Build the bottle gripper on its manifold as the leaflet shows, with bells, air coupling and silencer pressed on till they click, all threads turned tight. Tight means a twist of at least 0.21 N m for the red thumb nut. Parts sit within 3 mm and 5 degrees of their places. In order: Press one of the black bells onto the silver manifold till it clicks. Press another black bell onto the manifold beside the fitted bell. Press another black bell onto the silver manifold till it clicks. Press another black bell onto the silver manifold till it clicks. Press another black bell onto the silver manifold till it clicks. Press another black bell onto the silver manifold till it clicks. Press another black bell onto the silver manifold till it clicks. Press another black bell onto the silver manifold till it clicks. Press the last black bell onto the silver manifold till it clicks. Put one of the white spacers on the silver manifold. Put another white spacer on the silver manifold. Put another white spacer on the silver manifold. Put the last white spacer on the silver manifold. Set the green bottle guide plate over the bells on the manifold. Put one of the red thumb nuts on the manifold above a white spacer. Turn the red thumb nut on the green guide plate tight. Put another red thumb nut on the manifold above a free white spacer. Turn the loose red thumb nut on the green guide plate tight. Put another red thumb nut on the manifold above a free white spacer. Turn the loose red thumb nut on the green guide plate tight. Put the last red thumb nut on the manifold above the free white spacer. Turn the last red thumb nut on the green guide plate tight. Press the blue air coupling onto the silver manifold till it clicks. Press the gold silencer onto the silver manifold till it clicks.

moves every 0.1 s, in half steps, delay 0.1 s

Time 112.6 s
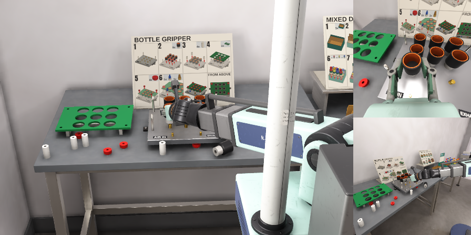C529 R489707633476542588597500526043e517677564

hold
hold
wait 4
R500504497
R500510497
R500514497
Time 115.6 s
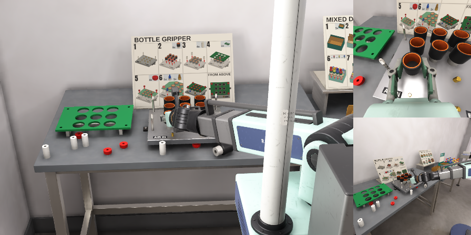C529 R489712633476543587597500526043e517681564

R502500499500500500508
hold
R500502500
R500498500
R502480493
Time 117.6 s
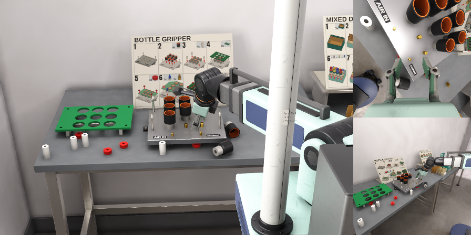C529 R515708614487589544532462587051e533656567

R553524467460428487500
R552524465461426494500
R552524465461424504500
R552522465464424510500
R550522467466424516500
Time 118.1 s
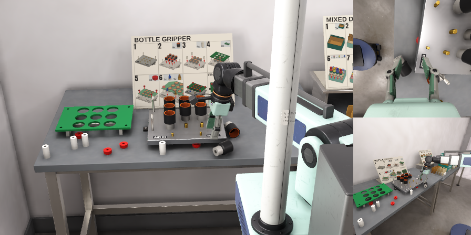C529 R527713607479598507478489597051e546655578

R547518469469430519500
R533512480479452516500
hold
R505502496
R500502500499498498500
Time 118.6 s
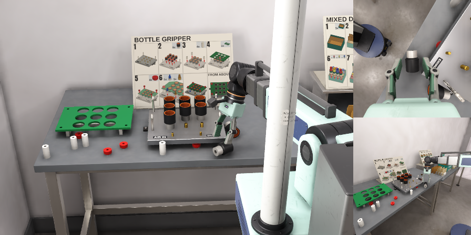C529 R534716602471594481444499583051e557660588

hold
R500500500
hold
hold
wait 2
R500516500
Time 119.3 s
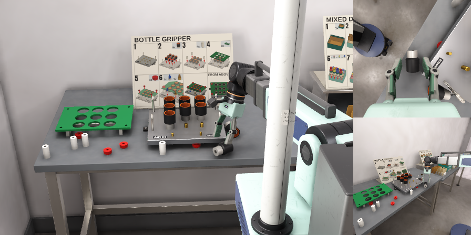C529 R534716602472594481444500583051e556660589

R500534500
R500552500
R500558500
R500546500
R500530500
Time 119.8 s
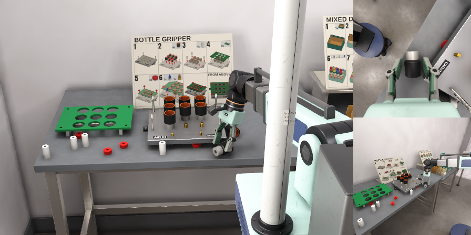C529 R534725602472594481444500583051e556666589

R500514500
R500506500500500500481
hold
hold
hold
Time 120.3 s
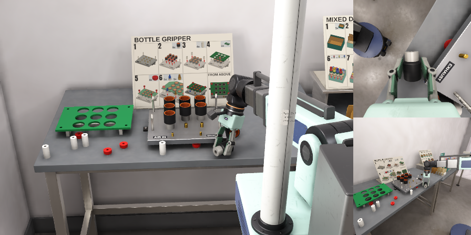C529 R534727602472594480444500583043e556670589

R500496500
R500478500500508500500
R500454500499520498500
R498434501497542500500
R497428503493562501500
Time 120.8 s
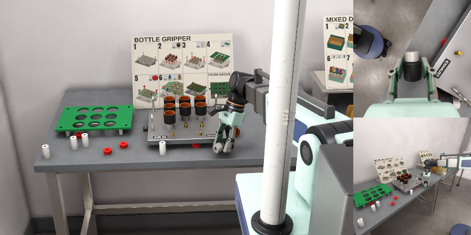C529 R534723602471594482450501586043e557667588

R491438508490576504500
R488452513487584506500
R483468517485582508500
R483480517485578508500
R480488520485576508500
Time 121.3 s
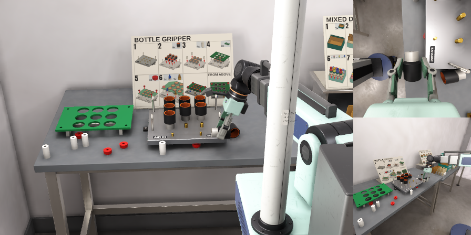C529 R532712604461592494504508600043e560657583

R479492521485578510500
R477494523482580513500
R477496523480580517500
R477496523479578518500
R479496524479578521500
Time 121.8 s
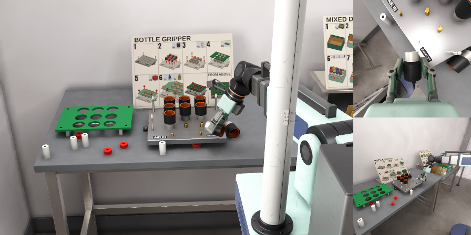C529 R527710609453588508556523579043e560657581

R479494524476578524500
R479494524474576525500
R477494523474576528500
R477496523472574529500
R479496521472572532500
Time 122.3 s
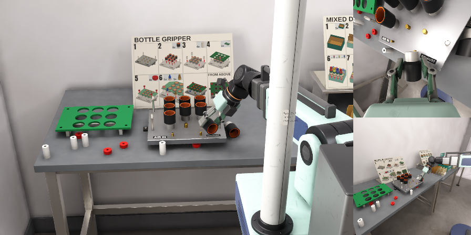C529 R522709614446582521583547531043e559660578

R480496523471570533500
R479494524471570536500
R479494524469568538500
R477494523466568540500
R477494523466566543500
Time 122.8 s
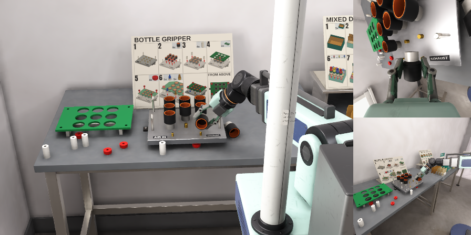C529 R518708619440573534569568476043e558663576

R477494523466564546500
R477494523466562546500
R480494523464558547500
R480494523466558549500
R480496523465556552500
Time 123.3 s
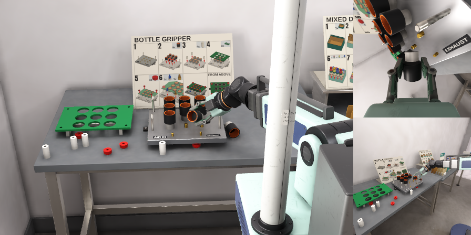C529 R513707624436562546523572435043e556667574

R477496523464554553500
R477494523464550556500
R477494523462548557500
R480496520464544556500
R480496520465540554500
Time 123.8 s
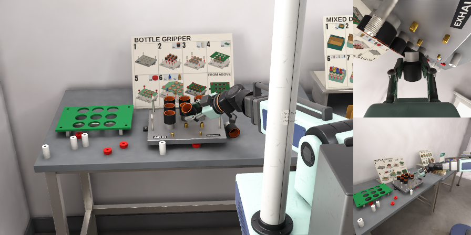C529 R508706629433549556468550419043e554672574

R483496520465538554500
R483502520466538556500
R486522515470532550500
R489540509476526542500
R495536504484516527500
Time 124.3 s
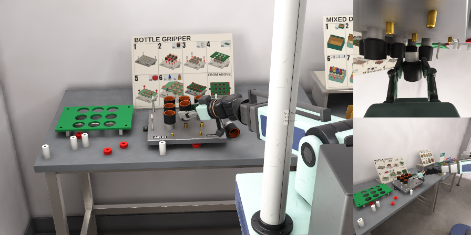C529 R505707633433536564434510425043e551678574

hold
hold
hold
R500500500
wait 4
R500506500
R500510500
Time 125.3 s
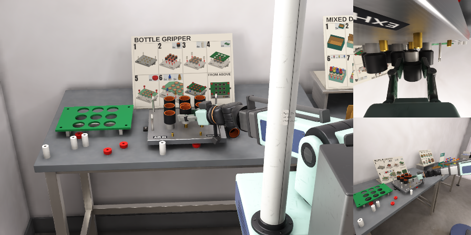C529 R504711633433534566430500429043e550684573

R500516500
R500516500
hold
hold
R500502500
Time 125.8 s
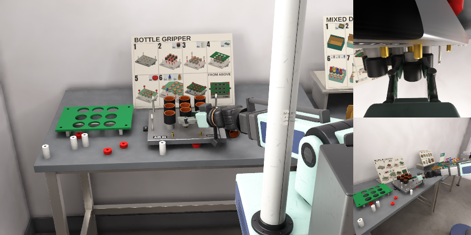C529 R504714633433534566430500429043e550686574

hold
hold
R500508500
R500516500
R500520500
R500518500
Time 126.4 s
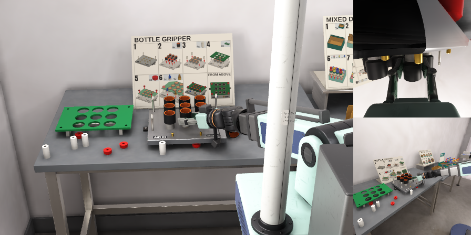C529 R504715633433534566430500429043e550687574

R500516500
R500522500
hold
R498518501
R498506501
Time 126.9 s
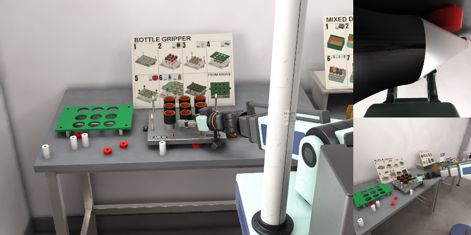C529 R504716633433532566430500429043e550689574

R498496501
R500492500497500497500
hold
hold
hold
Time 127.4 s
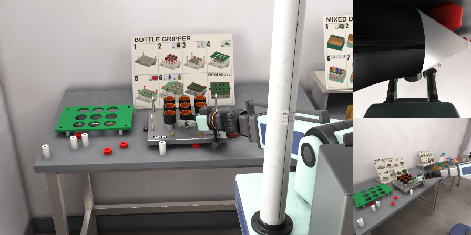C529 R504716633433534566430500429043e550688574

R500496500
R500500500500500500510
R500500500500500500508
hold
hold
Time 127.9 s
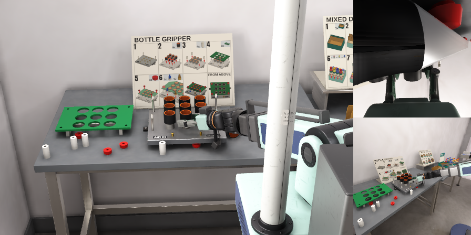C529 R504716633433534566430500429053e550688574

R502498499
R506482495
R511460491502500499500
R514430488499498493500
R514412488500496484506
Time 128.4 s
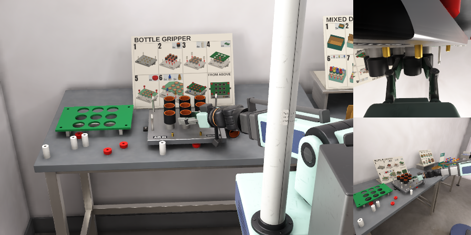C529 R505712632433535566430500429051e551686573

R520416493498490470500
R531432499494484457500
R545454506492480448511
R553474509491478444500
R560492511491476444504
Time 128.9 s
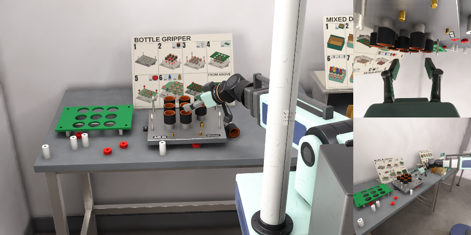C529 R511697631439554558440515422062e553665574

R567504513490474440500
R574510512489470438505
R580512513484464437500
R581516511480460438504
R579516511477458443500
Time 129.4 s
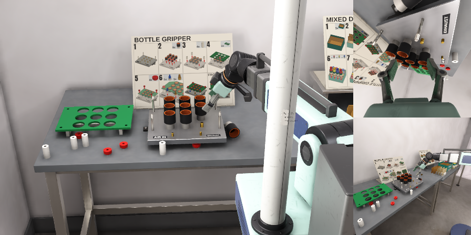C529 R527698634459582540469528409074e556652585

R573520511477458449505
R563522509476460454500
R555538508476460457500
R549566508472458456500
R542584506472460458500
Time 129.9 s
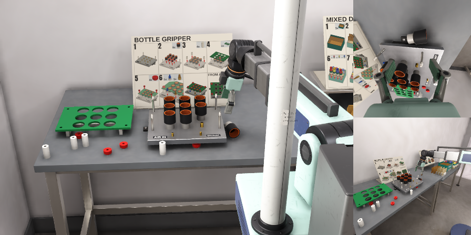C529 R541703636483597515507516402080e557647601

R527584503478468469500
R510564499486480481500
R502536499492490491500
hold
hold
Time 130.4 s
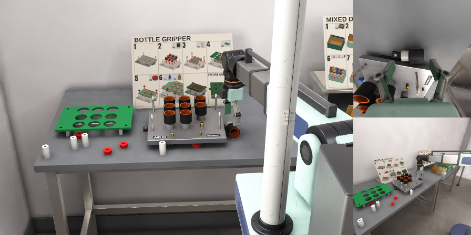C529 R546717636500600500526500403081e552658612

hold
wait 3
R499516498500500500497
R499532498500500500492
R499550498
R499556498
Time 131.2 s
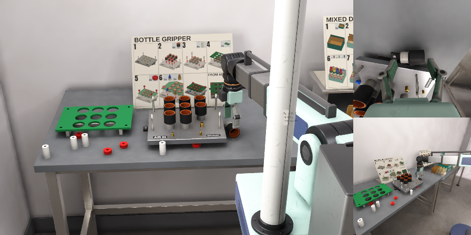C529 R546721636500600500526500404073e552660612

R499548498
R499532498
hold
R500504500500500500460
hold
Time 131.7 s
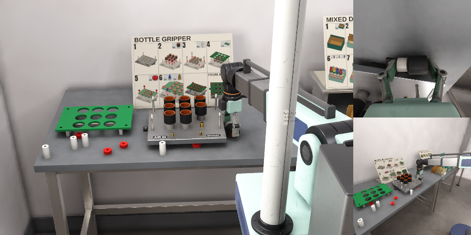C529 R545729636500600500526500404073e551668612

hold
R500500500
R500498500
R504488499500496500500
R511476501500488500500
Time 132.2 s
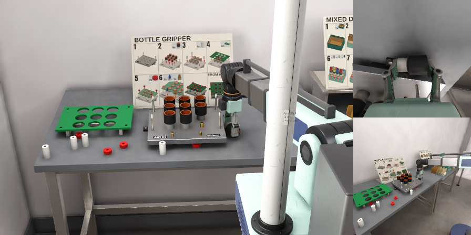C529 R545728636500600500526500404060e551668612

R525478502500472500500
R540488503500460500500
R540502503500460500500
R531510502500468500500
R517516501
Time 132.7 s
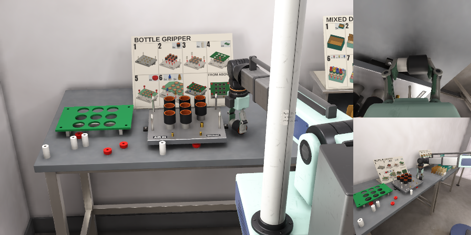C529 R552726636500600500547500412060e556665612

R507518499
R503512500
hold
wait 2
R500500500500498500517
hold
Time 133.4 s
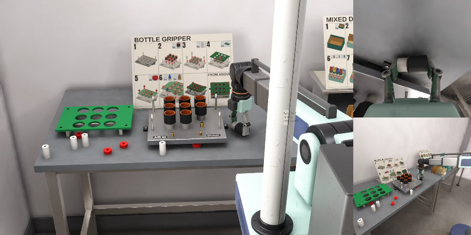C529 R553728636500600500551500414060e558668612

hold
hold
hold
hold
R500498500503498500500
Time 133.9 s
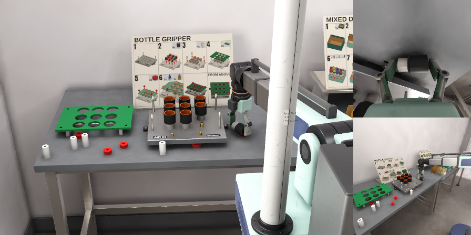C529 R553728636500600500552500415077e558668612

R500486497511486498500
R499472496523472496496
R499470493530462495500
R500474494533456492493
R500482494537452491500
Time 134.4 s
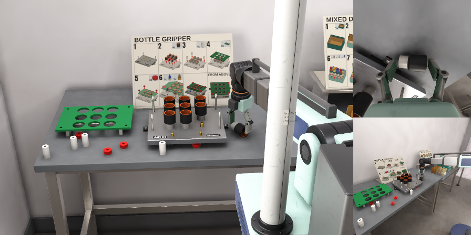C529 R553725636501599510563507423073e558665605

R502482493542446490500
R501482492545442485497
R501480492548440479494
R499480490549442474500
R499480490550444469500
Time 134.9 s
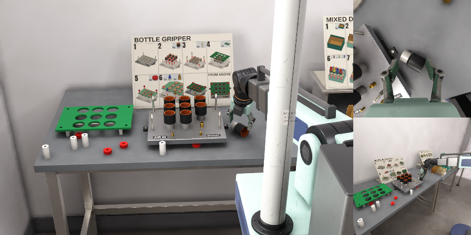C529 R553721634500592540589518458064e559665587

R499480490551448464500
R499480490548452464500
R499484493533466474500
R499490496518482487497
hold
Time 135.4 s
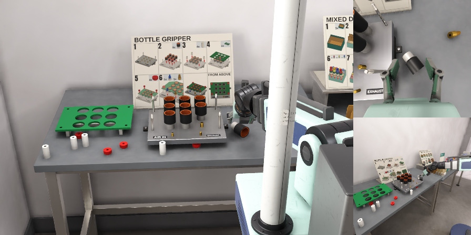C529 R553717632500572569600502498064e560670569

R500502500502500499500
hold
hold
R500500500
hold
hold
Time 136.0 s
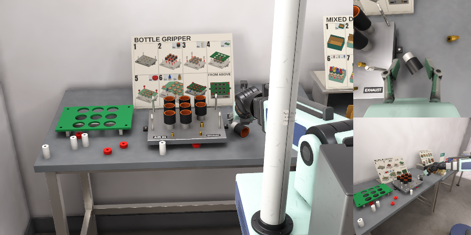C529 R553716632500571571600500500061e560671568

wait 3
R503500500494486500500
R506500500489472499500
R507500499486462499500
R507500499487460498500
R503500500492470499500
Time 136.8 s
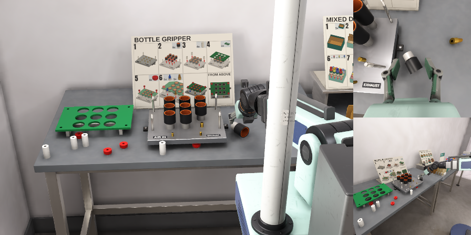C529 R554716632491574567599500513061e564669570

hold
R500500500
hold
hold
hold
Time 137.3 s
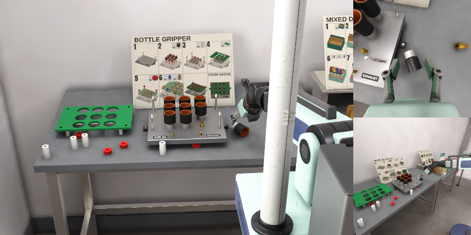C529 R554716632483576562597500526061e568668572

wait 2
R501500502499482498500
R504500502499464498500
R505498503500452500500
R504498502501450502500
R501498502501464502500
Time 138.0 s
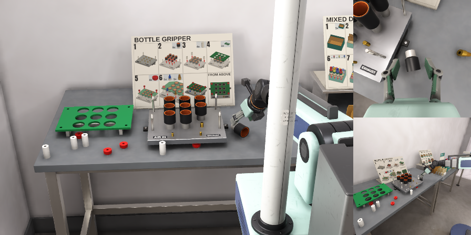C529 R555716632472577557590500544061e573668575

hold
hold
hold
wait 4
R500518500
R500536500
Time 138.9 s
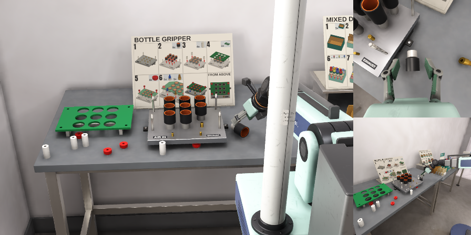C529 R555716632465576554584500555061e577668577

R500552500
R500558500
R502548499
R502532499
R500514500
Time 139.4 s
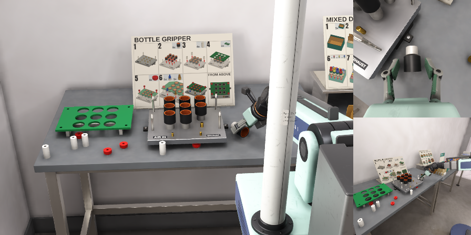C529 R555726632465576554584500555061e577676578

R500506500500498500471
hold
hold
hold
hold
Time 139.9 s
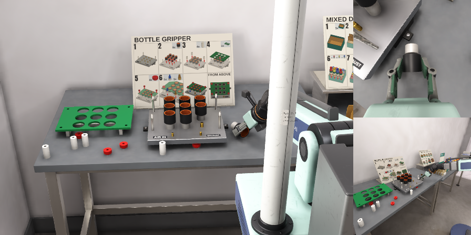C529 R555728632464576554583500555042e578678578

hold
R500496500500502500500
R500474500497506503500
R500446500494512508500
R500416500487526522500
R499396498481540533500
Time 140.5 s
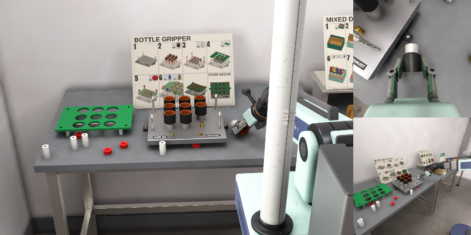C529 R555724632465577554585502553042e577674578

R493390501474552544500
R487394501471558549500
R480416501470558550500
R474438501471556549500
R467460502471554546500
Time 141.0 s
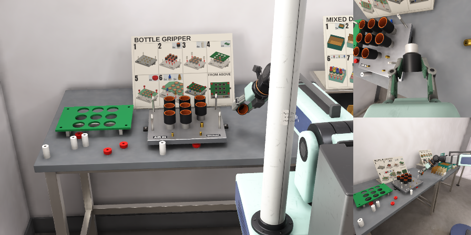C529 R553702632461575553592536516042e578657577

R463472500473552545500
R459480501471554546500
R456486501470554548500
R453490501467554547500
R455490500467554547500
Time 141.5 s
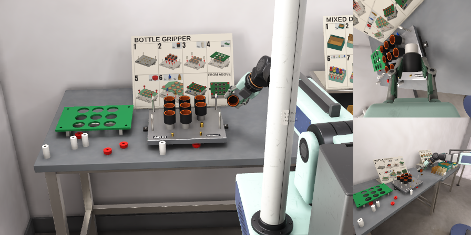C529 R545696633457572554571564471042e573653577

R455490500466554549500
R453490501466554549500
R454492503464554550500
R453492501464554550500
R453490501463554548500
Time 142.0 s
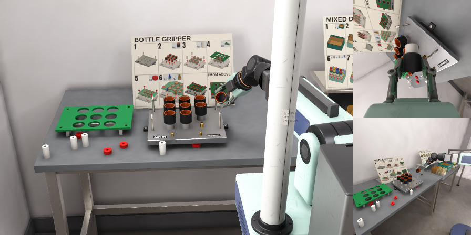C529 R535694633453570554527569433042e567653578

R453490501463552548500
R455492500461550547500
R459496501463548546500
R463498500466544543500
R466506501466542540500
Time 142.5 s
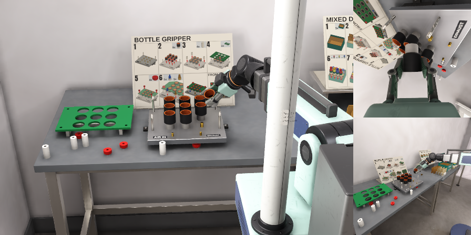C529 R526692633450568554475548416042e560653578

R469532501463548546500
R473558500457554551500
R482578500463546543500
R492576499474532531500
R497552500486516515500
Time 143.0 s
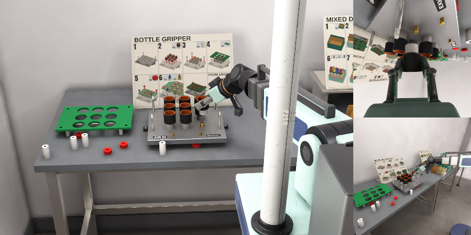C529 R519700633446565554435509424042e557661579

R500526500
hold
hold
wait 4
R500504500
R500510500
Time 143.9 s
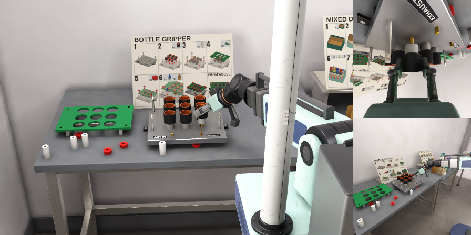C529 R519707634446564554430500429042e556666579

R500514500
R500514500
hold
hold
hold
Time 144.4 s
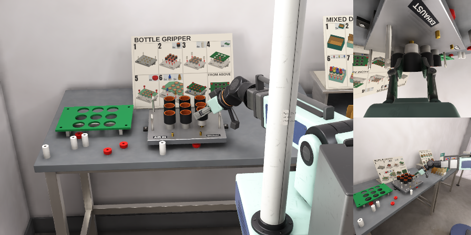C529 R519709634446564554430500429042e556668579

hold
R500510500
R500518500
R500522500
R500518500
R500516500
